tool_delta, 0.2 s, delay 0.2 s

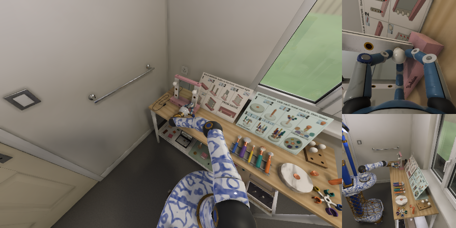R 173 714 695, 61 12 78, -31 95 9, 28, tips 0 -23 145, 20 12 147, -15 11 146. Base. Head 22 50. Camera 805, 0 77 64, 100 0 0

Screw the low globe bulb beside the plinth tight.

R500500499499500525485t500508498i486491493m511489492 B500500500
